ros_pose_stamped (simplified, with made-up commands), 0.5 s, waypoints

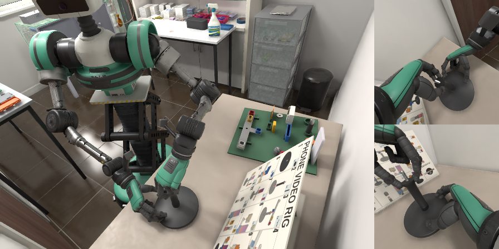R 526 279 30, -3 82 -58, 99 11 10, 72, tips 16 3 124, 24 90 126, 6 91 125, -10 40 66, -21 39 60. L 524 325 129, -1 -1 -100, -78 63 0, 24, tips 20 -26 124, 25 -66 125, 6 -64 124, -10 -43 56, -22 -42 51. Base. Camera 869 475 721, -72 -14 -68, -7 99 -12
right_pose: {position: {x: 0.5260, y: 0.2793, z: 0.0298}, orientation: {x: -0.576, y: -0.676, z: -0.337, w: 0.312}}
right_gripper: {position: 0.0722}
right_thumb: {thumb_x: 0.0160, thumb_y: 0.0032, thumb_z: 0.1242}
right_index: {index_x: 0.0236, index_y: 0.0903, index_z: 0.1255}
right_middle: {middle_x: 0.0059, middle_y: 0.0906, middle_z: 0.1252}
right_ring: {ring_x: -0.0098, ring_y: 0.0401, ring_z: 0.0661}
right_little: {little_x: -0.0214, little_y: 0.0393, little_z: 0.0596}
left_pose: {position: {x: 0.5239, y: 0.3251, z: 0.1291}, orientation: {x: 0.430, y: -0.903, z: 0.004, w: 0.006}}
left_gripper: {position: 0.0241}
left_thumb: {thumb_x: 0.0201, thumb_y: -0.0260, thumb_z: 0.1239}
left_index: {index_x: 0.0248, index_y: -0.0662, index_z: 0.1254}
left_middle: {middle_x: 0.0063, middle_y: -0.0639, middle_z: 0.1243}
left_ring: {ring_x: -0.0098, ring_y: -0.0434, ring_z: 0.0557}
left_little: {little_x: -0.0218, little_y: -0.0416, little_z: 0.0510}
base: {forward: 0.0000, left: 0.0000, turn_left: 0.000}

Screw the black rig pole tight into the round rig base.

right_pose: {position: {x: 0.5257, y: 0.2779, z: 0.0232}, orientation: {x: -0.575, y: -0.681, z: -0.337, w: 0.304}}
right_gripper: {position: 0.0737}
right_thumb: {thumb_x: 0.0048, thumb_y: 0.0012, thumb_z: 0.1230}
right_index: {index_x: 0.0236, index_y: 0.0905, index_z: 0.1255}
right_middle: {middle_x: 0.0058, middle_y: 0.0908, middle_z: 0.1252}
right_ring: {ring_x: -0.0095, ring_y: 0.0402, ring_z: 0.0657}
right_little: {little_x: -0.0207, little_y: 0.0393, little_z: 0.0588}
left_pose: {position: {x: 0.5234, y: 0.3244, z: 0.1292}, orientation: {x: 0.393, y: -0.920, z: 0.003, w: 0.005}}
left_gripper: {position: 0.0091}
left_thumb: {thumb_x: 0.0157, thumb_y: -0.0640, thumb_z: 0.1069}
left_index: {index_x: 0.0210, index_y: -0.0445, index_z: 0.1170}
left_middle: {middle_x: 0.0053, middle_y: -0.0481, middle_z: 0.1169}
left_ring: {ring_x: -0.0100, ring_y: -0.0429, ring_z: 0.0558}
left_little: {little_x: -0.0215, little_y: -0.0416, little_z: 0.0510}
